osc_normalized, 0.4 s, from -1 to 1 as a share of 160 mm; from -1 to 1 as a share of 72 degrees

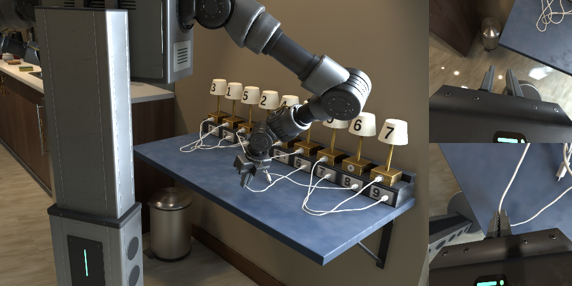R 273 -318 51, 27 27 -93, 70 -72 0, 3. L 411 332 200, 53 -22 -82, -39 -92 0, 25. Base. Camera -891 -546 604, 91 26 -33, 29 -96 3

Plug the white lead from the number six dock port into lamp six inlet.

[-0.068, -0.107, -0.001, 0.001, 0.000, 0.039, 1.00, 0.000, 0.000, 0.000, 0.000, 0.000, 0.000, 0.55, 0.000, 0.000, 0.000]
